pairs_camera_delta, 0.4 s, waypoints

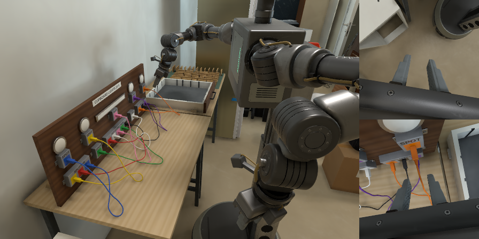R -147 -219 1476, -41 73 54, 27 -47 84, 32. L 161 233 547, -11 73 67, 91 -20 37, 32. Base. Camera 1572, 0 -87 -49

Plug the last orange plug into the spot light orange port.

R: position x=+101 y=-18 z=-41 rotation rx=-1.9 ry=+3.5 rz=-6.3 | L: position x=+0 y=+0 z=+0 | base forward=+0 left=+0 turn_left=+0.0
